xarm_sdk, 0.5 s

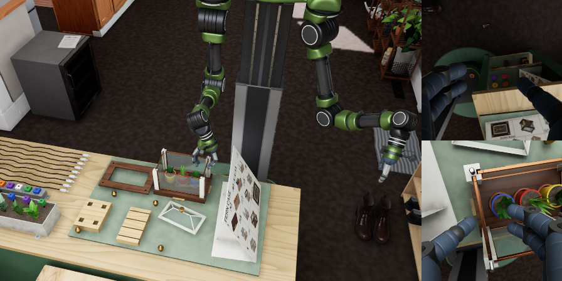R 412 -188 1022, 20 -15 -97, -8 -99 13, 36, tips 0 -28 145, 12 26 147, -12 26 147. L 435 559 1174, 0 0 -100, 97 -24 0, 59, tips 0 39 145, 12 -38 147, -12 -38 147. Base. Camera 1560 82 2301, -71 -15 -69, -21 98 1
right.set_servo_cartesian([412.2, -187.8, 1022.1, 172.2, -11.8, -2.8])
right.set_gripper_position(246)
right.move_thumb(0.0, -27.6, 145.2)
right.move_index(11.5, 26.0, 146.7)
right.move_middle(-11.5, 25.9, 146.5)
left.set_servo_cartesian([435.2, 559.0, 1173.5, 180.0, -0.1, 76.0])
left.set_gripper_position(400)
left.move_thumb(0.0, 38.6, 145.4)
left.move_index(11.5, -37.9, 146.8)
left.move_middle(-11.5, -37.9, 146.9)
base.move(0.0, 0.0, 0.0)

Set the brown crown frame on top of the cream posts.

right.set_servo_cartesian([443.3, -284.0, 1035.5, 176.3, -11.0, -24.7])
right.set_gripper_position(324)
right.move_thumb(0.0, -33.3, 145.1)
right.move_index(11.5, 32.0, 146.6)
right.move_middle(-11.5, 32.4, 146.5)
left.set_servo_cartesian([435.6, 558.9, 1173.4, 180.0, -0.1, 76.0])
left.set_gripper_position(404)
left.move_thumb(0.0, 38.0, 145.4)
left.move_index(11.5, -37.4, 146.9)
left.move_middle(-11.5, -37.8, 146.9)
